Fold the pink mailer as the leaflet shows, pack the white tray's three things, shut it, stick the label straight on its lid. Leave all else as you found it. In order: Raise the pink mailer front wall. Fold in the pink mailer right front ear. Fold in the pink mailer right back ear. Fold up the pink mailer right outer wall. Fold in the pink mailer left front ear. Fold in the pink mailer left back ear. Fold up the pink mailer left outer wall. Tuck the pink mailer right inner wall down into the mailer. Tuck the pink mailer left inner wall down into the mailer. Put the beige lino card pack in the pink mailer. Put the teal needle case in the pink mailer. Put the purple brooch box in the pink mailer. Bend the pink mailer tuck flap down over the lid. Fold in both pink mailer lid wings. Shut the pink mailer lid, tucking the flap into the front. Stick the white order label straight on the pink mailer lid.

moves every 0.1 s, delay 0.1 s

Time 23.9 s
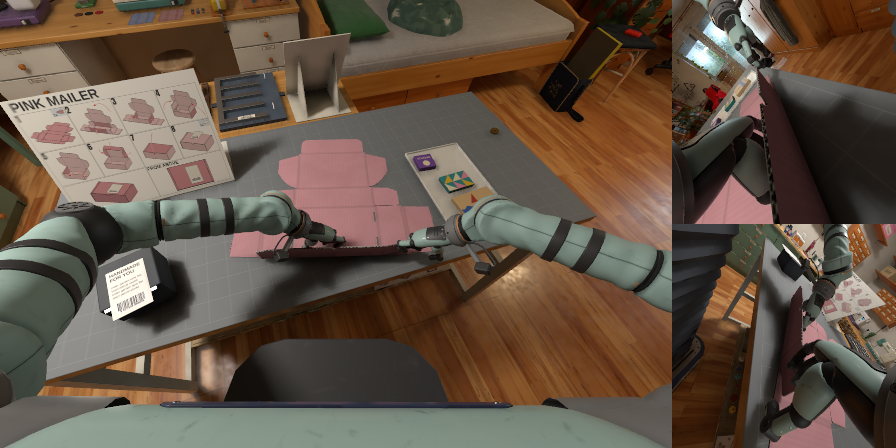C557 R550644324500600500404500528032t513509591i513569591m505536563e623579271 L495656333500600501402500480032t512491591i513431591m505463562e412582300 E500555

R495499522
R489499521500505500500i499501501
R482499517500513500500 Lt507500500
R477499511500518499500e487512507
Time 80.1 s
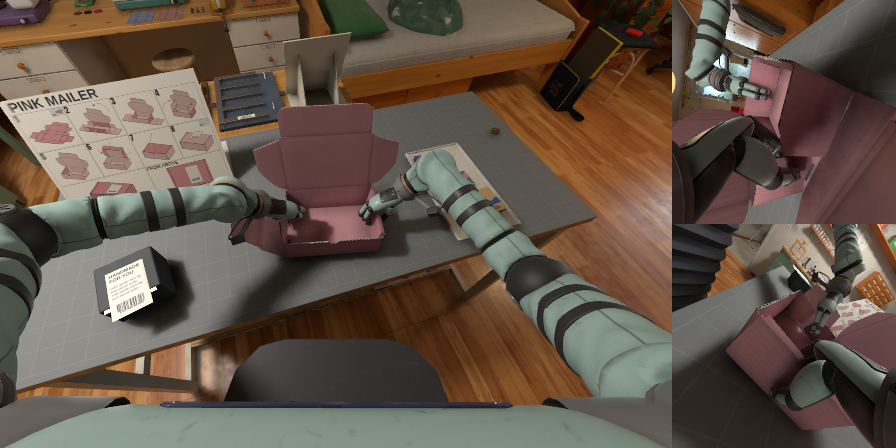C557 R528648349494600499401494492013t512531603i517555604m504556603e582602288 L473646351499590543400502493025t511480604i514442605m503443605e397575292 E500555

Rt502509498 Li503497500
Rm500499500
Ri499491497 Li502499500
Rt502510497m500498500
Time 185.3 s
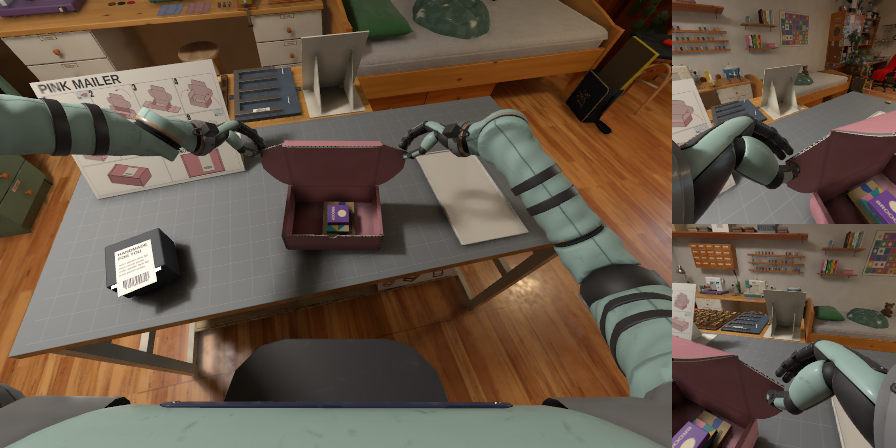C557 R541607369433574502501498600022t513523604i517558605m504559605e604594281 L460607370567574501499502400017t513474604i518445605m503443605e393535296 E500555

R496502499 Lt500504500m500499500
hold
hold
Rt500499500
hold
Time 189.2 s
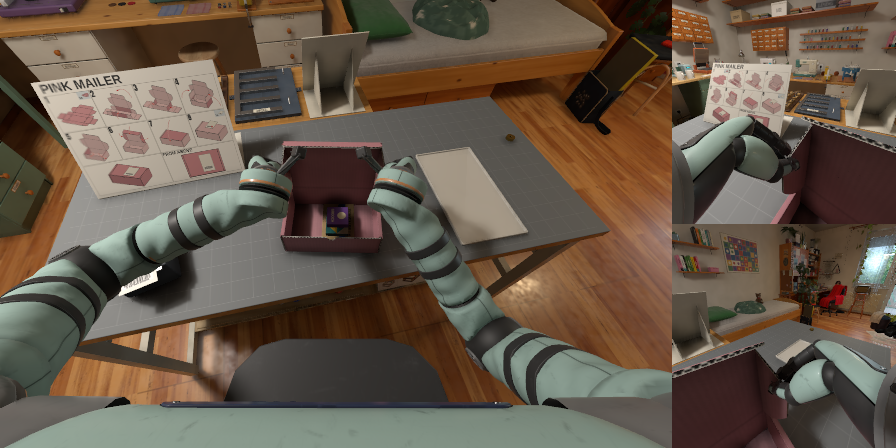C557 R527610356469571564589497546000t516534604i518546607m503542603e563618269 L473610357532571563588503452000t516467604i518454606m504458605e417601286 E500555

R489510487506502501500t498524488 L511511485507497499500e515522480
R493514485508499501500 L507515483509500500500e501516478
R495518484509498500500 L505519483509502499500t497476488i498521490m500506497e496515475
R496521485509497500500t497524488e518507479 L504521484509503499500e495515473
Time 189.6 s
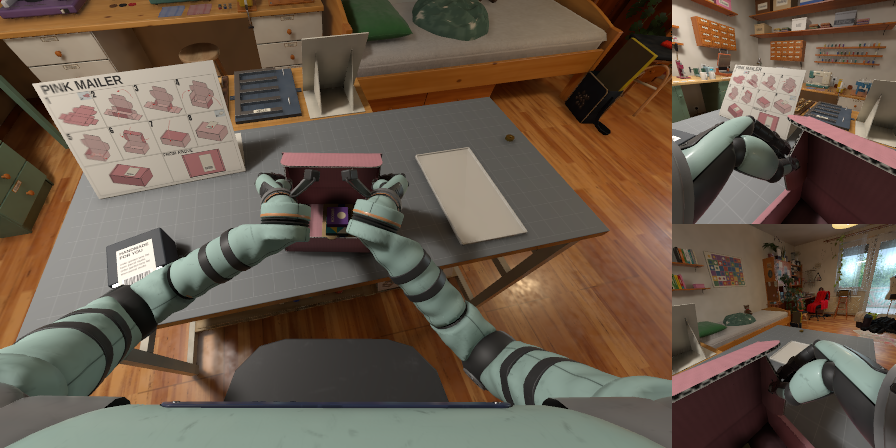C557 R526613351472563573590492542000t516534604i518547607m504543604e565620265 L474614351528563572590508457000t516467604i518453606m504458605e420609280 E500555

R497523487508497500500e517505480 L503523486509502500500e497514472
R498525488508497500500 L503524488509502499500e499513471
R499525490509497500500t496524487m500498499e514502483 L503524490509503499500t496476488m501504498e500513469
R500525491509496500500e511503481 L502524490509504501500e500511469
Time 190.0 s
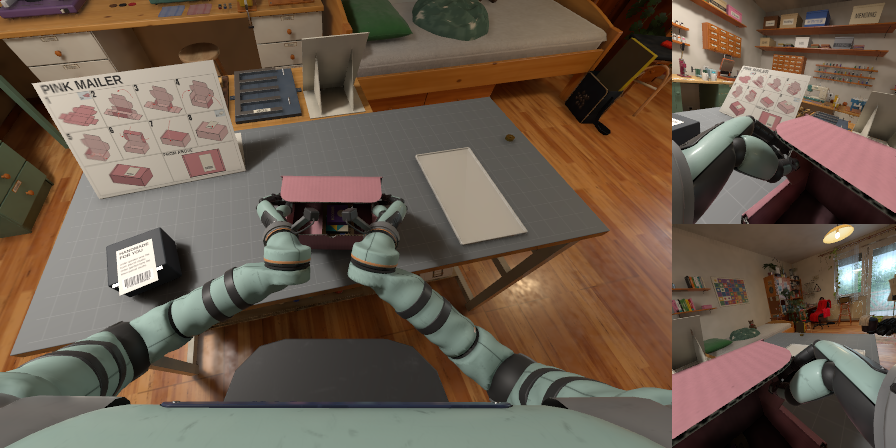C557 R526623344472549582590484541000t515534604i518547607m504542604e574622253 L474623344529550582590515459000t515467604i519454606m503459605e419617263 E500555

R500524492508495499500e510502483 L501523491509505501500e500510470
R501523494507495498500e508501485 L500522493508506501500e502508471
R500521496506495498500t496524488e506501488 L500519495507506502500e504507473
R499513498503496499500e504500494 L502512498504504501500e504504484
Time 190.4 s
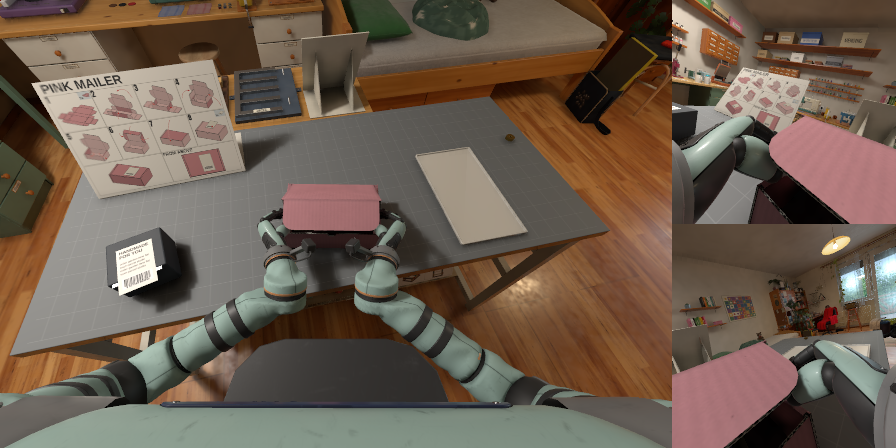C557 R527632341468539586587477543000t514534604i518547607m503543604e577623247 L473632342532539586587523457000t514467604i519454606m504459605e421620250 E500555

R499506500
hold
L503501500t496475487
Rt497519491i498482492m500498499 Lt497481491i498515493m500503498
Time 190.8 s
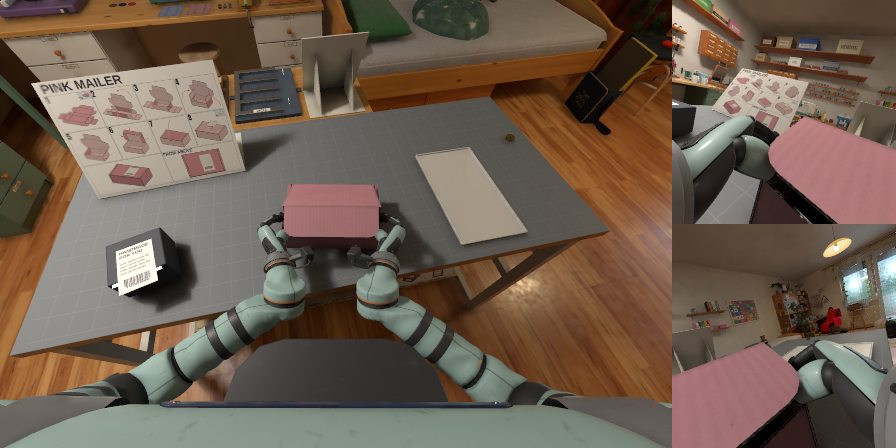C557 R527633341467538587587476543000t513534604i518547607m503543604e577623246 L473633341533538587587524457000t514468604i519454606m504458605e421621248 E500555

Rt498507498i499494498m500499500 Lt499493498i499505498m500501499
Rt500499500i500501500m500501500 Lt500501500i500499500m500499500
Rt500499500i499501500m500502500 Lt500501500i500499500
Rt500498500i500501500m500502500 Lt500501500i500499500m500498500
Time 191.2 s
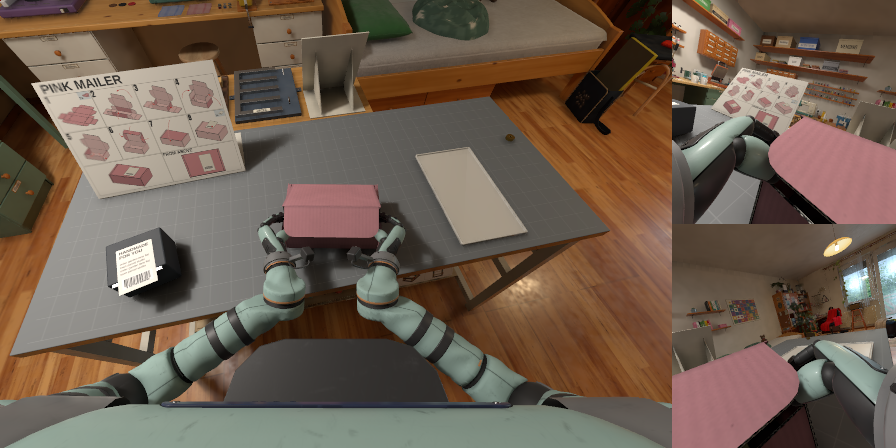C557 R527633341467538586587477544002t514532604i518550607m503544604e577623246 L473633341533538586587524456002t514469604i519452606m504457605e421621248 E500555

Rt500498500i500501500m500503500 Lt500502500i500499500m500497500
Rt499495500i500505499m500507501 Lt499506500i500495499m500493500
Rt499489500i499513498m500515501 Lt499511500i500489498m500486500
Ri499512497m500515501 Lt499509500i499489498m500487500
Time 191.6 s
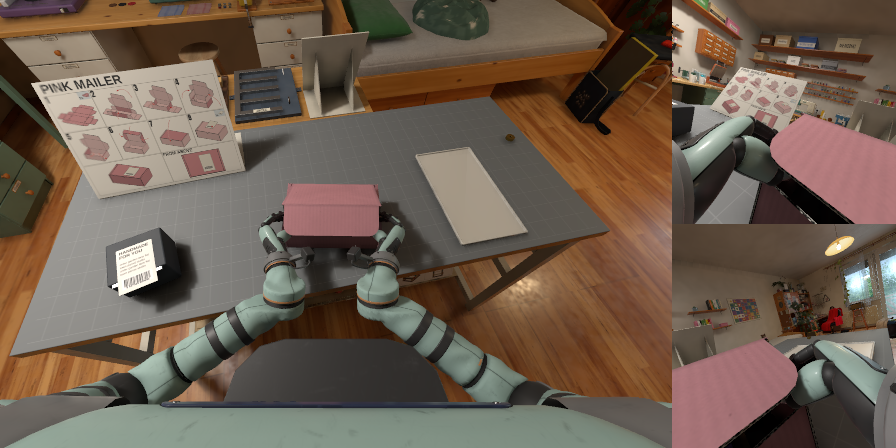C557 R527633341467539586587477544010t513528605i518553607m503549604e577623246 L473633341534538586586524455011t514473604i519447606m504452605e421621248 E500555

Ri500505499m500507501 Lt499505500i498492498
Ri500499500m500501500 Li499499500
Li500502501
R501499498i500498500 L500498498
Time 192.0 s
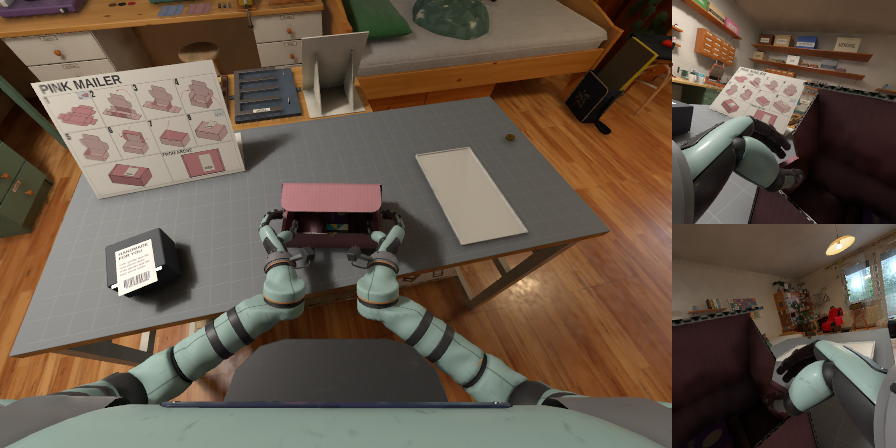C557 R527634341466539586586477544027t513520604i518560605m503559605e577623246 L473634341534539586586523455027t512480605i517439604m504441605e421621248 E500555

R503498492e500501488 L498498493e500502490
R508498484i500499500e500502476 L494498487e500503479
R518495475501500500500e504501462 L486496480e496502469
R527493469500500500500e508497452 L479495474e492499461
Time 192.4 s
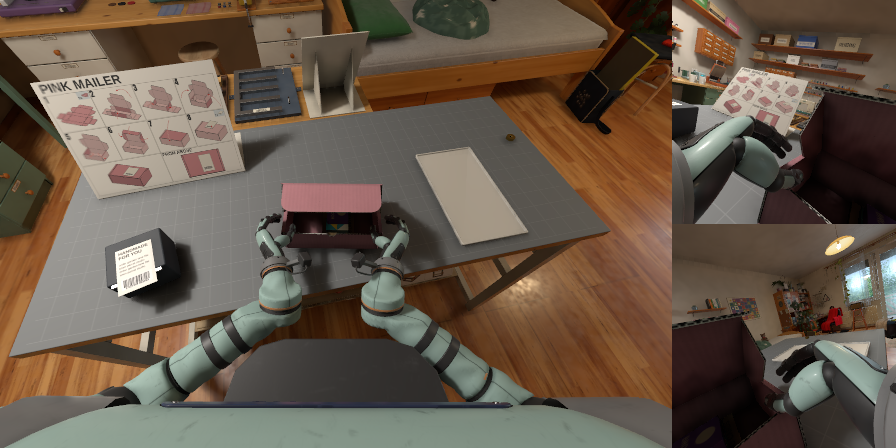C557 R531633334466539586586477545026t513520604i518559605m503559605e578623235 L470633336534539585586523455026t512480605i518441605m504441605e420621239 E500555

R530489473497497497500e514493456 L477494476e492497461
R528485480494494494500e523490471 L477494482e494495465
R519480491492493494500 L478495489501502502500e490494474
R509476502492492494500 L480496497501505505500e486492484
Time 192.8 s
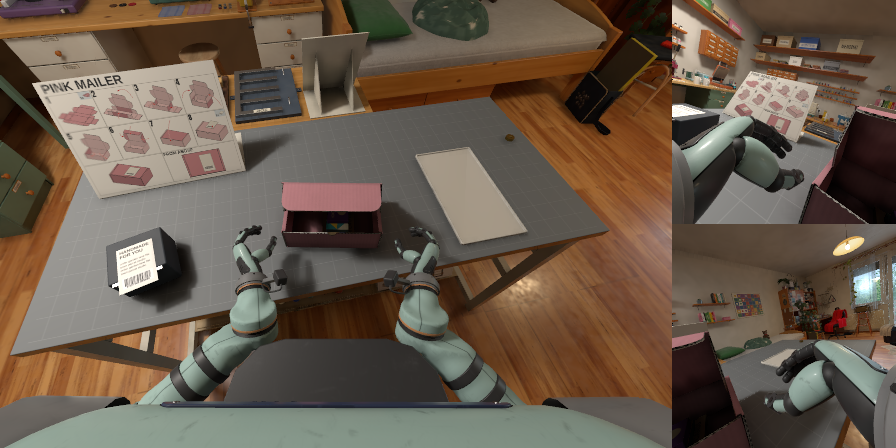C557 R542628326464547580582475552026t513520604i518559605m503559605e585620224 L461631329535539585586524454026t512480605i518441605m504441605e418620228 E500555

R498473515491491492500 L483497508501509509500e483492495
R490471525489490491500 L486498517501513512500e475490510
R486468531486488490500 L491500524501517516500e465485527
R485464532484486488500 L496501528502521519500e459479539
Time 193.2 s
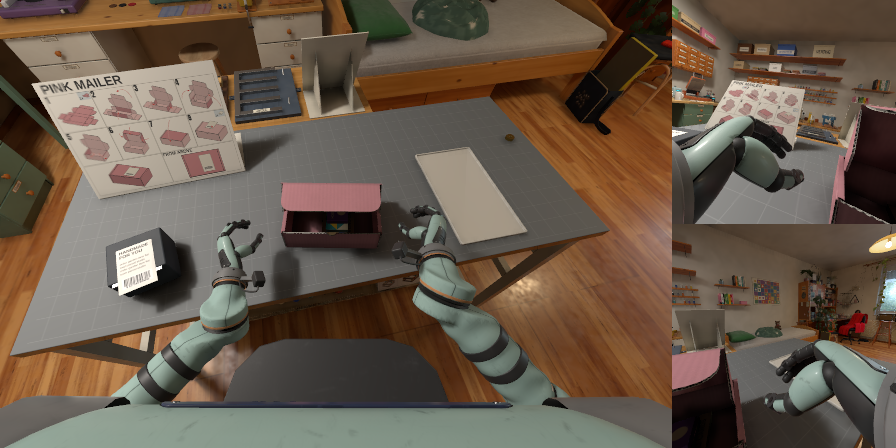C557 R540617333460564566570475567026t513520604i518559605m503559605e589620234 L455631332542544579572537441026t512480605i518441605m504441605e409616226 E500555

R487464523483485487500 L498500529502524521500e459473544
R488467511483485487500 L498500529501525523500e463468546
R486472499484485488500e470493545 L498499527502525523500e469464547
R482478490484485488500e471490540 L499499526502525523500
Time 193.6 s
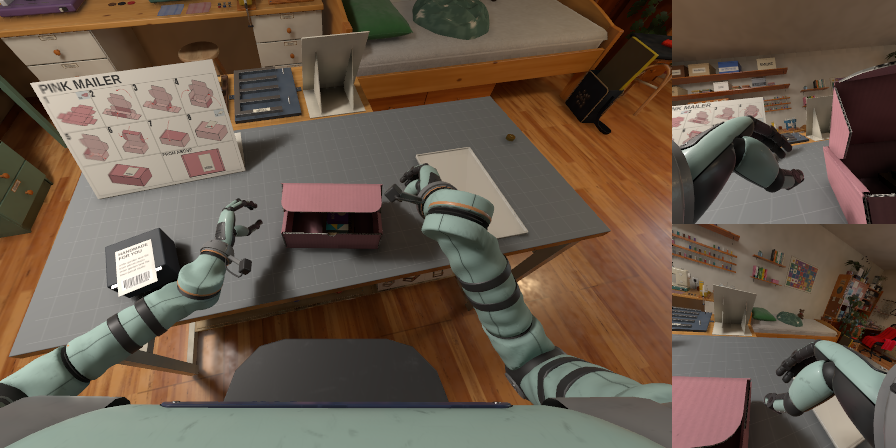C557 R534602339463586534546485588026t513520604i518559605m503559605e578618264 L454632346552559562525558423026t512480605i518441605m504441605e389601249 E500555

R479487488484485488500e473488536 L499499526501526523500
R475495493484485488500e472487532 L500499526501526523500
R470500501483485488500e468484533 L501500528501525523500
R465502508483485487500e467479534 L503501530501525524500
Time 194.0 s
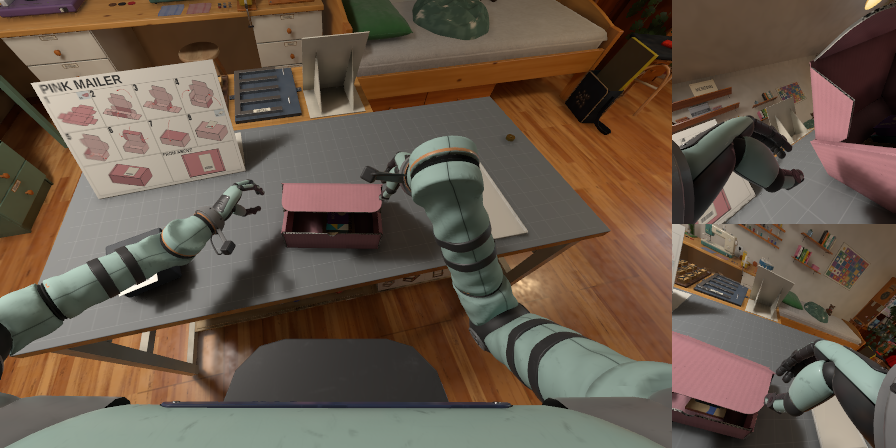C557 R524599336474596508525498597026t513520604i518559605m503559605e569614276 L454633356549574546479561424026t512480605i518441605m504441605e385591263 E500555

R460502512484485487500e481468541 L508505529501524522500
R458502512485486489500e495458547 L514509526501521519500
R457503512488489491500e492457542 L523513522501514513500
R457503512491493494500e482460532 L529516517500507507500
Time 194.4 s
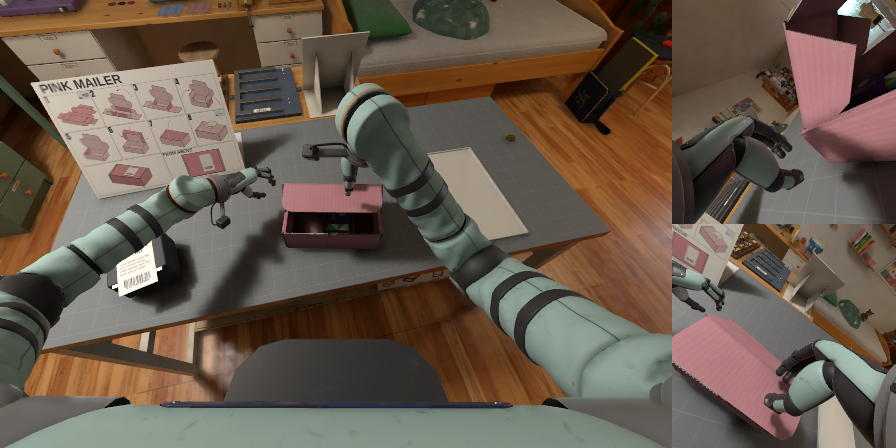C557 R506601340495598481505519598026t513520604i518559605m503559605e560600293 L458638368538587533438550439026t512480605i518441605m504441605e395592276 E500555

R463501509495496498500e481470520 L525514511
R473500506e487480511 L519510506500500501500
R486500502501500501500e494491505 L511504502
hold
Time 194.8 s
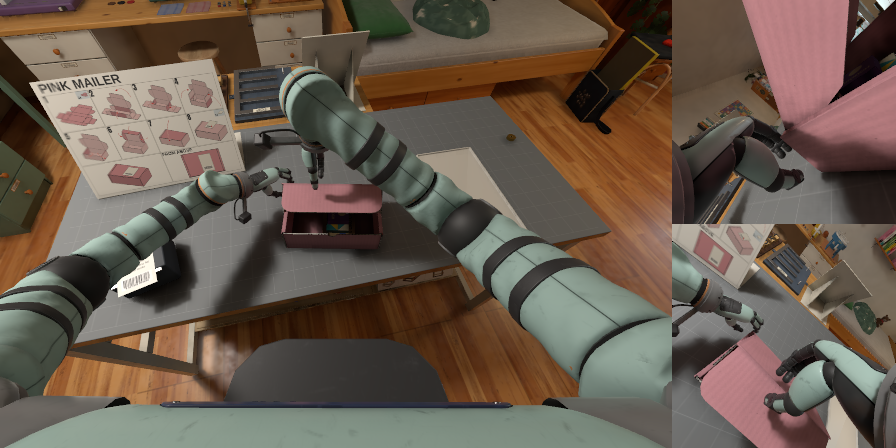C557 R491602344501597474501526597026t513520604i518559605m503559605e553586303 L468644373536588531434547442026t512480605i518441605m504441605e406595284 E500555

hold
hold
hold
hold
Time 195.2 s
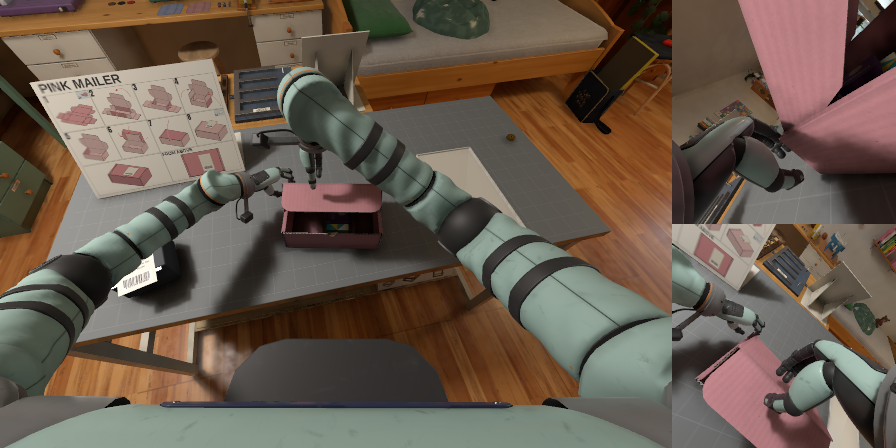C557 R491602345500597475501525597026t513520604i518559605m503559605e552585304 L468644373535588531434547441026t512480605i518441605m504441605e406595285 E500555

hold
R502499499 L502498499
hold
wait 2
R501502498t500497500i500503500m500503500 L502499497t500503500i500497500m500497500
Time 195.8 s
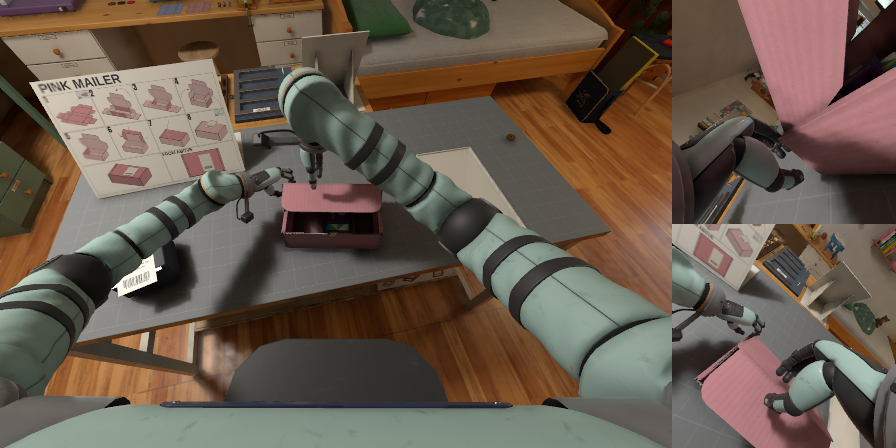C557 R491603345500597475501525597026t513520604i518559605m503559605e552585304 L468644374535588531434547441026t512480605i518441605m504441605e406595285 E500555

R501505497501500500500t500491500i500509500m500509500e506499501 L504499495t500509500i500492500m500492500
R501506497502500500500t500486500i500514500m500514500e508498502 L505499495i500492500m500492500
R502506498t500487500i500512500m500512500e507499501 L505499495
R502507498501500501500e507500501 L505499495
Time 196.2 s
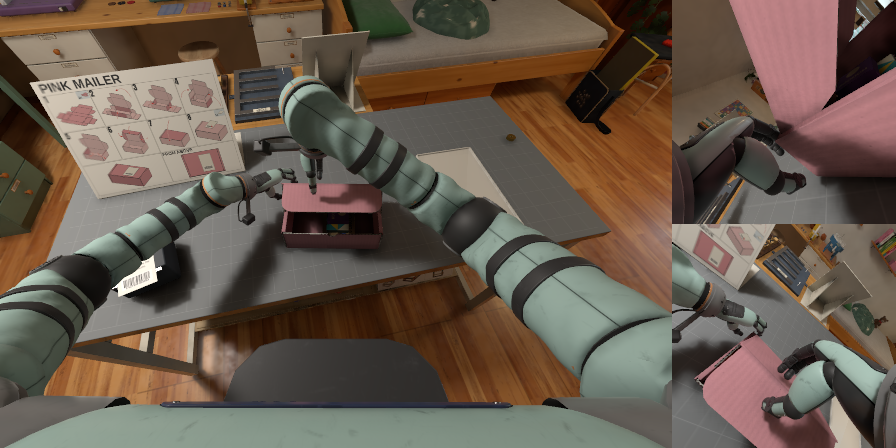C557 R491605344500597476501524597042t513512605i518567605m503567605e554585304 L469644372535588531434547441039t512487605i518435605m504434605e406595285 E500555

R502507498502500501500i500503500m500503500e507499501 L504499495
R502506498502500500500e506499501 L504499495
R501506497502500500500e506498501 L504499496
R501506496507500500500e509500501 L503499497
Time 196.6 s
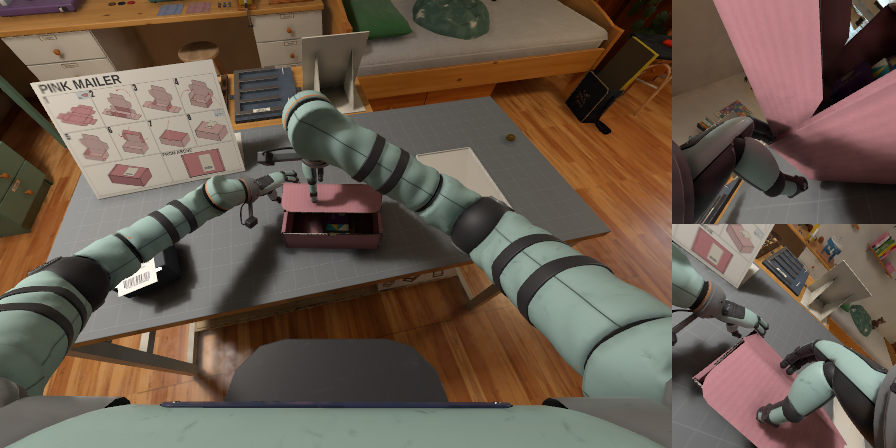C557 R491609344500598478501522598057t513504605i518574605m503574605e557585304 L471645371535588531434547441043t512489605i518433605m504432605e405595284 E500555

R501506495513500500500e511504498
R502506494515500500500
R502506494515500500500
R501507495515500500500
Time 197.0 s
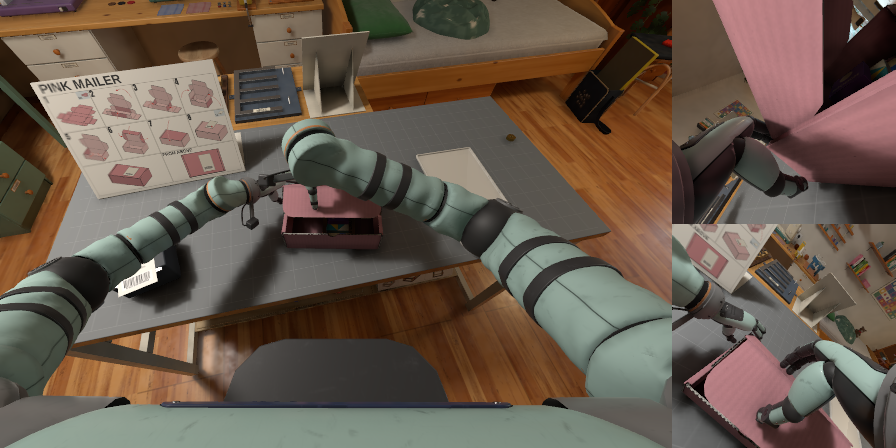C557 R492612343500600495501505600058t513504604i518574605m503574605e562587303 L471645370535588531434547441044t512489605i518432605m504432605e406595284 E500555

R501508496515500500500
R501510498514500500500t500501500
R501511500513500500500
R501512503509500500500
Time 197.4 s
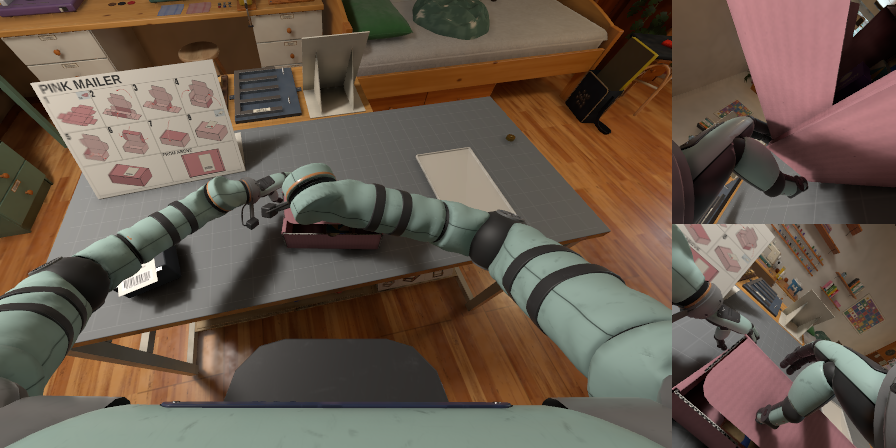C557 R492616343500599517501483599059t513503604i518574605m503574605e565591301 L471645370535588531434547441044t512489605i518432605m504432605e406595284 E500555

R501513506504500500500
R501512507t501503500
R502511507500500500500
R502511501504500500500
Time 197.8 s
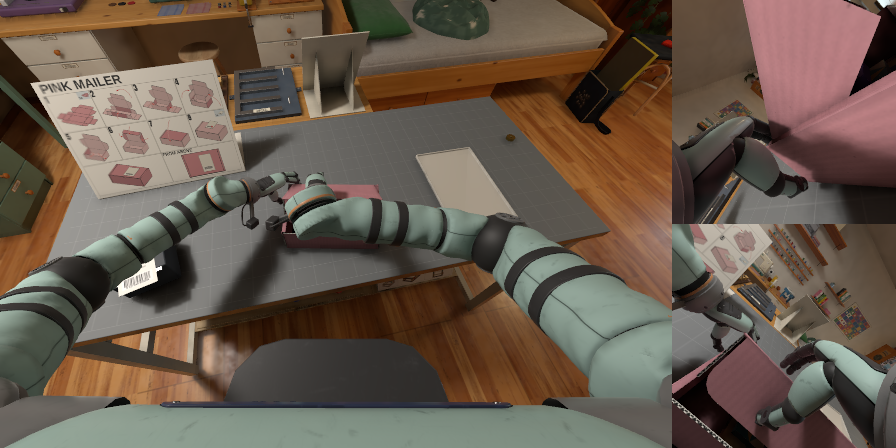C557 R491622346500597525501475597061t512501604i518574605m503574605e566591301 L471645371535588531434547441044t512489605i518432605m504432605e406595284 E500555

R501512495509500500500t501505501e502504497
R501512491510500500500t500506501 Li500501500
R501512491507500500500
R501512493500500500500
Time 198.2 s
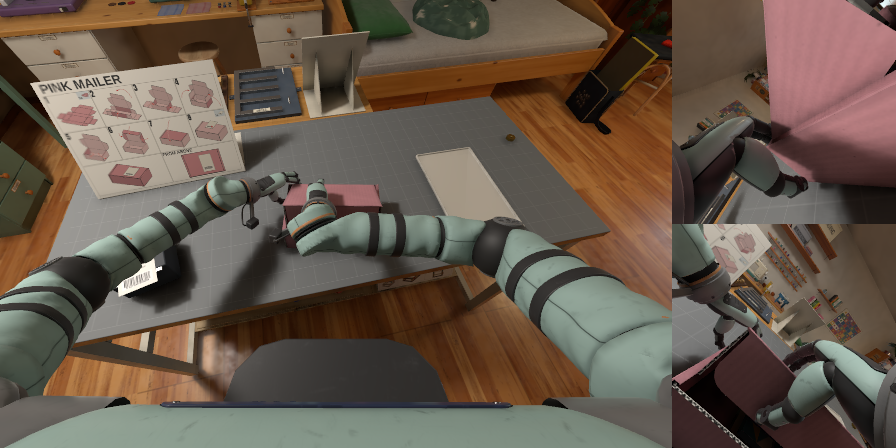C557 R492627344500594534501466594060t513503604i518575605m503575605e566593299 L471645370535588531434547441044t512489605i517432605m504432605e406595284 E500555

R501511495493500500500m500499500
R501507497t500509500i500494500m500496500 Li501501501
Rt500508500
Ri500495500 Li501502500
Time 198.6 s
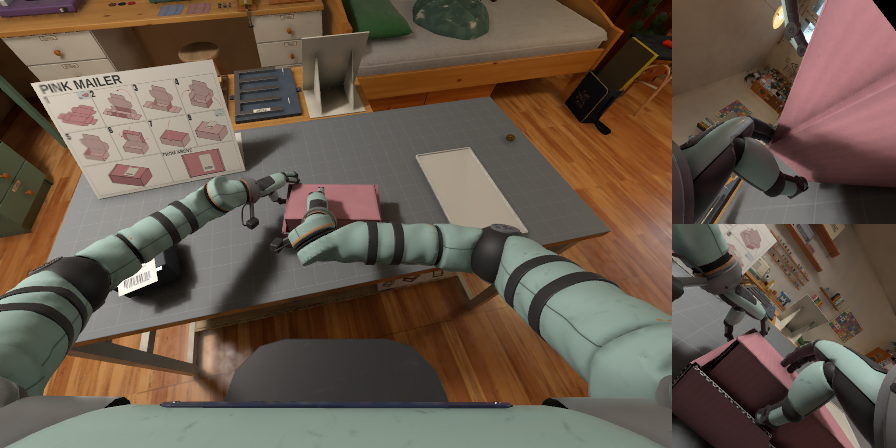C557 R492631342500595531501469595062t513502605i518576605m503577605e566595298 L471645371535588531434547441044t512489605i517432605m504432605e406595285 E500555

hold
R501501499497500500500t500506500i500497500m500497500
R501500497490500500500t500502500i500499500m500499500
R501499495483500501500t500499500i500501500m500501500e499495504
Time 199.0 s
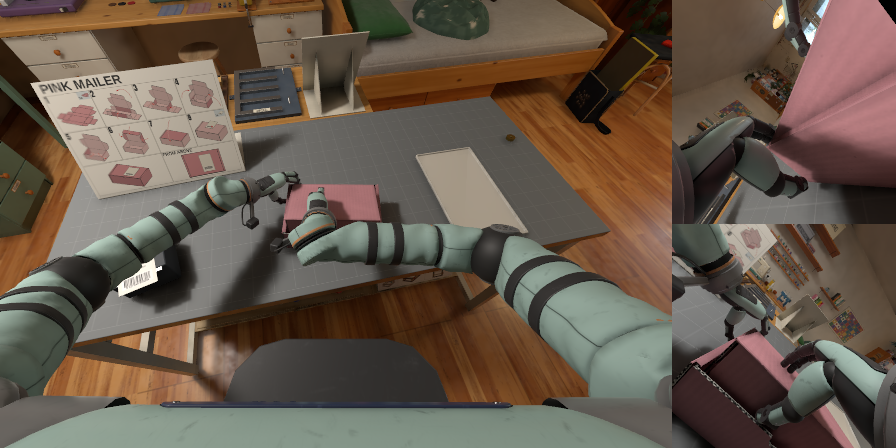C557 R492631342501595530500470595061t513503604i518576605m503577604e566595298 L471645371535588531434547441044t512489605i518433605m504432605e406595284 E500555

R501499494482500501500t500499500i500501500m500501500
R501500494483500500500
R501501495483500500500
R501501496484500500500 Li500499500
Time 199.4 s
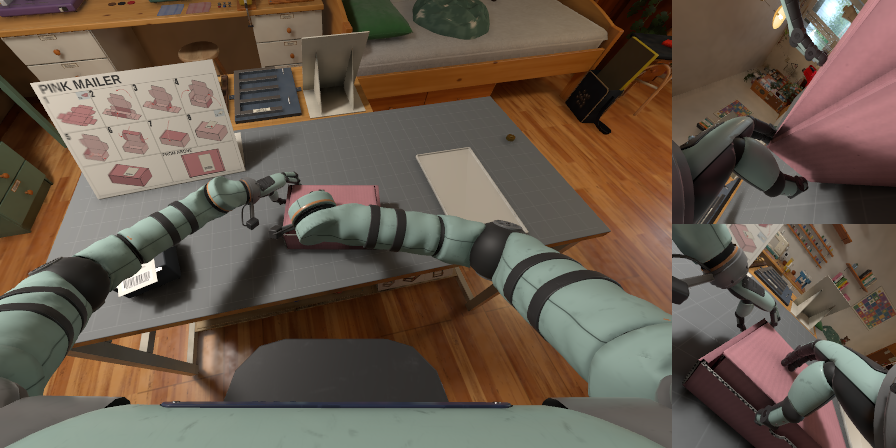C557 R492632339500600506501494600066t513502604i518578605m503581604e565594299 L471645370535588531434547441043t512489605i518433605m504432605e405595284 E500555

R501504497486500500500m500497500
R500506499488500501500m500496500
R500504500493500501500i500498501m500497501
R501502499
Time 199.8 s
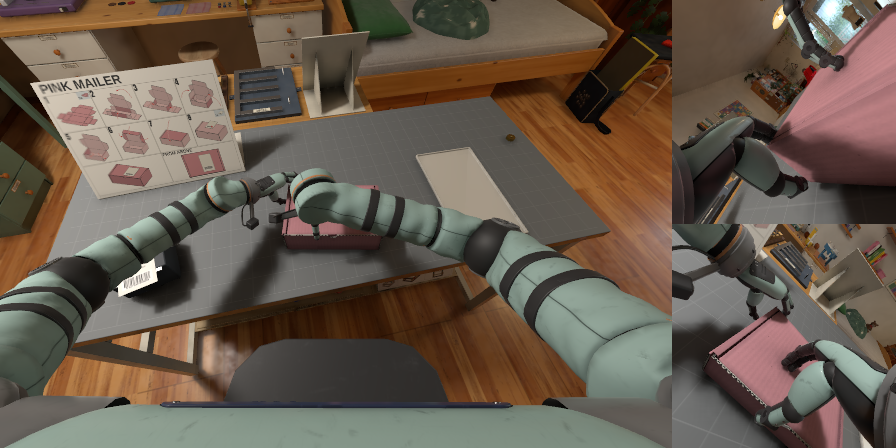C557 R491634338500599485501515599065t513501604i517578605m503579604e563593300 L471645370535588531434547441044t512489605i518433605m504432605e405595284 E500555

Rm500500501
hold
R501501498t500503500i501496500m500497500 L499496500t500497500i499503500m500503500
R501494498499497500500t500506500i501495500m500495500 L493487502t500495500i499505500m500505500
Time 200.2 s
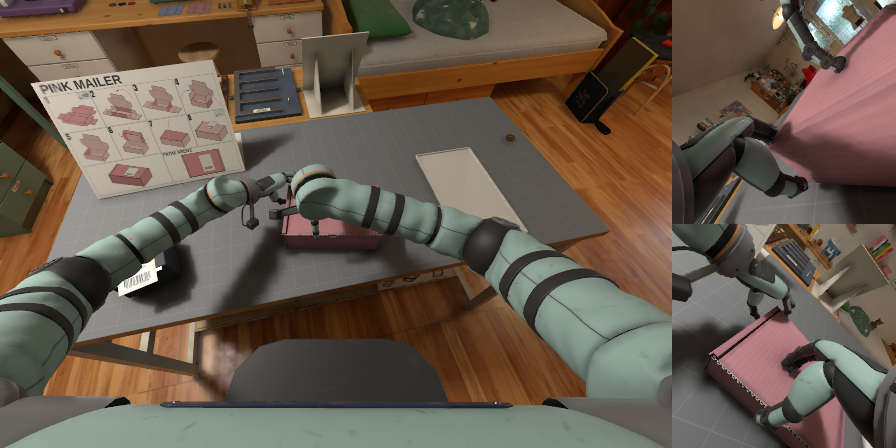C557 R491633339499599484501516599064t513501604i517578605m503578605e563593300 L471645371535588531434547441044t512489605i518433605m504432605e406595285 E500555

R502484499500493500500 L485477503i500505500m500505500
R506474500502488501500t500505500i500495500m500495500e515487508 L481465496501498500500t500495500i500505500m500505500
R511470500502485502500t500505500i500495500m500495500 L481457489502496500500t500496500i500505500m500505500
R515476500502485502500t500505500i500495500m500495500 L483461487503494499500t500496500e468465493
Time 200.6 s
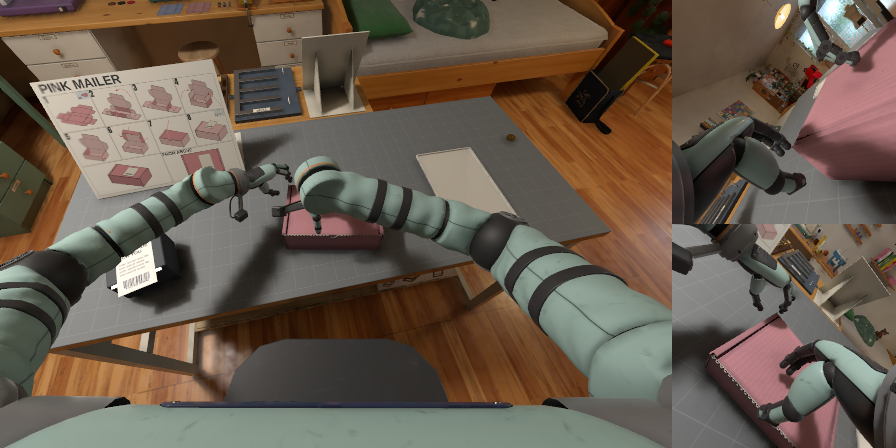C557 R493628338501599485490515598053t513507604i518573605m503572605e567590301 L465636370535588532435547441033t512484605i518438605m504438605e398588283 E500555

R517485502502487502500t500505500i500495500m500495500 L488469485504493498500t500496499i500503499e478489483
R518489503502487502500t500504500i500495500m500495500 L490473485505492497500t500499500i500501500e490523467
R522492503502484502500t500504500i500495500m500495500 L481476485507487496500t500499500e501546452
R527494504503481502500t500504500i500495500m500496500 L468480484510483496500i500499500e510554443
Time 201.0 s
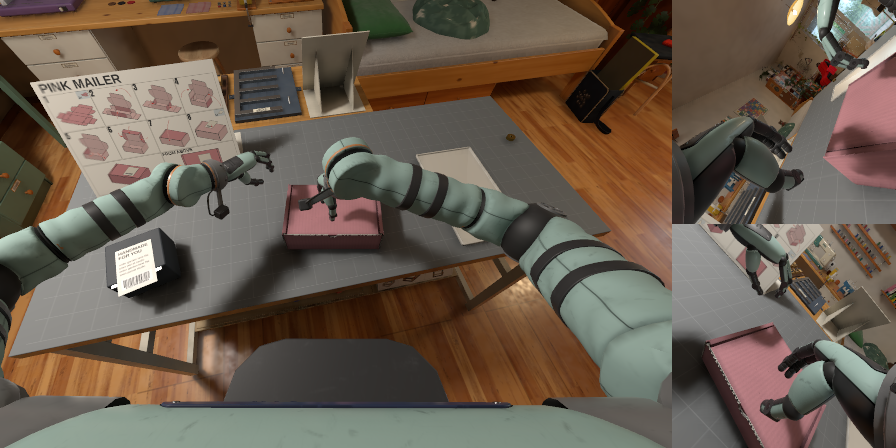C557 R499620340501599488468511594041t513512604i518566605m503566605e578586302 L458621365533585541443553437025t513480604i518442605m504442605e388584275 E500555

R533496505503477503500t500504500i500495500m500496500 L455487484513478496500e525558437
R537497506504474503500t500504500i500495500m500496500 L447495484514474495500e542559436
R539497506505472503500t500504500i500495500m500496500 L442500484515472494500e557553442
R541498507504471504500t500504500i500495500m500496500 L439504484515472495500e564543454
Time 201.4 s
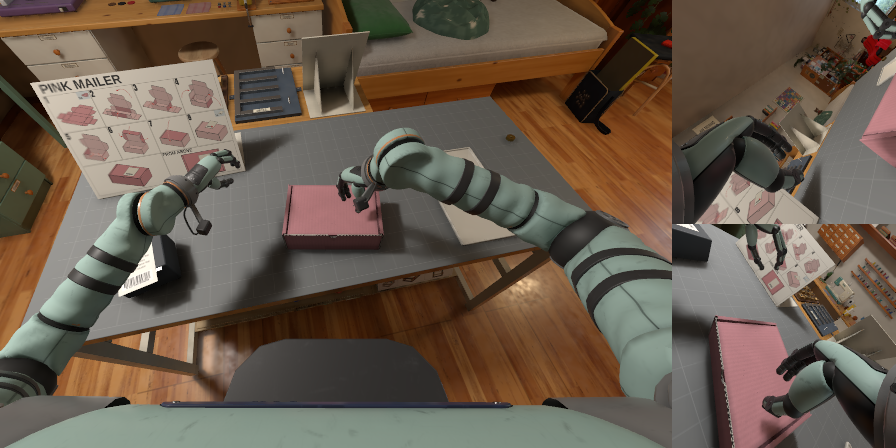C557 R515618343500600495433504574030t513518604i518559605m503560605e599584295 L436615359520572567472570434026t513480604i518441605m504442605e403613243 E500555

R541498508503473503500t500504500i500495500m500496500 L439505484514473496500e558529468
R540498508504475503500t500504500i500495500m500496500 L440505485512475496500e543517479
R537498507504478503500t500504500i500495500m500496500 L442504486509481496500e518506487
R533497506503482502500t500505500i500495500m500496500 L446503487506487498500e492497489
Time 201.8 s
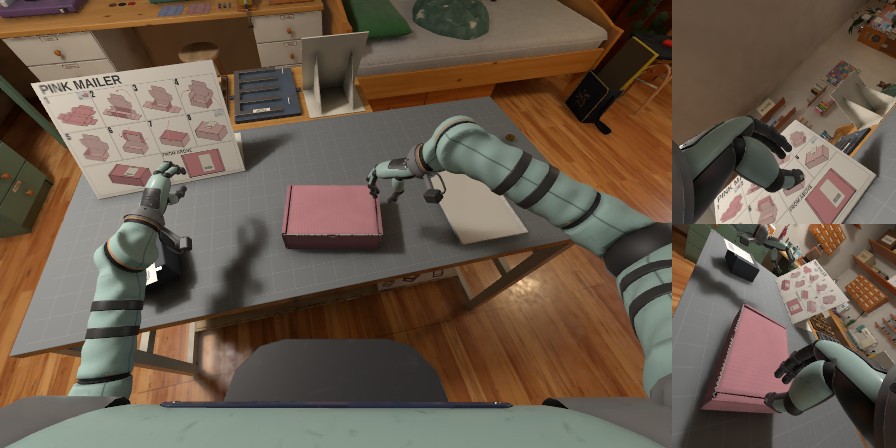C557 R530618346496600499411497546021t513521605i518554605m503556605e608581290 L411615354499558582498582442026t513480604i518441605m504442605e418621234 E500555

R526498505502487501500i500495500m500496500 L456502489503493499500e475490490
R518498503501492500500t500505500i500495500m500496500 L469501492
R510498501t500505500i500494500m500496500 L484500495
R503499500500499500500t500505500i500494500m500496500 L495499498
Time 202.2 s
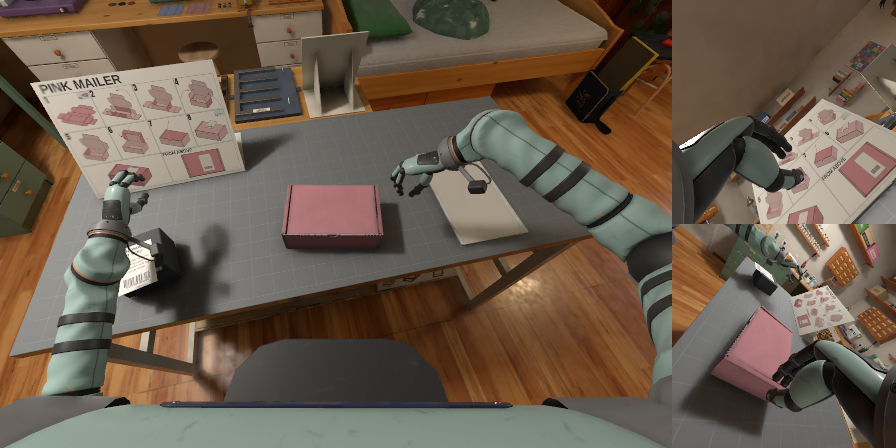C557 R542617349493600502404493526010t513527605i518548606m504551605e612579287 L393616350491553584506585447026t513480604i518441605m504442605e408616229 E500555

R501499499t500505500m500495500
Rt499505500m500495500
Rt499505500m500495500 B500499501
Rt500502499i499498499m500499500 B496493507
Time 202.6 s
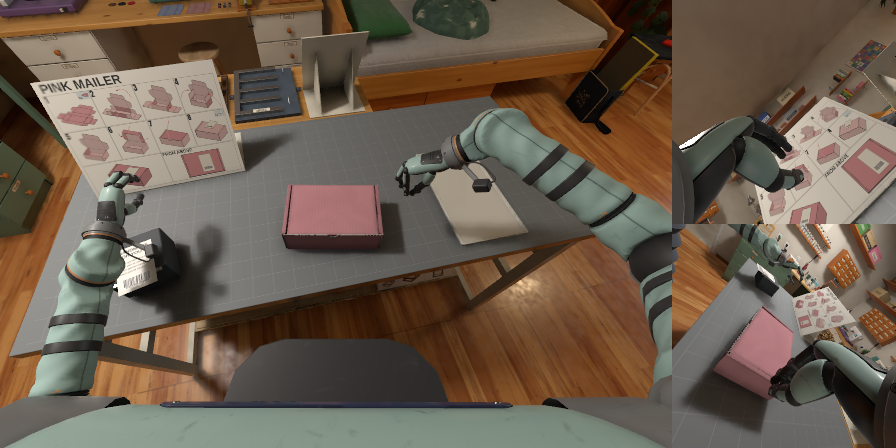C557 R543617349493600502404493525000t513532605i518543606m504545605e612579286 L391616350491553584506585447026t513480604i518441605m504442605e407616228 E500555

Rt501507497i499494498m500498499 B490483519
Rt502513495i499491496m500497498 B485471533
Rt501506499i500496499m500499500 B480460544
Rt501503499 B476452552
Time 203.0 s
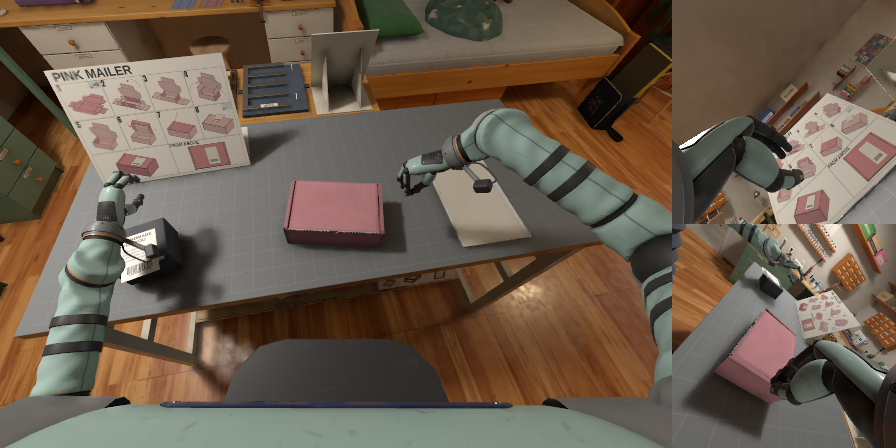C557 R545617348494600501404494526000t512536604i518541605m503542604e617579285 L393617349491553584506585447026t513480604i518441605m504442605e413616224 E500555

Ri499497499 B475448556
Rt501503499 B475447557
B476450554
Rt501503499i500497499 B478457547
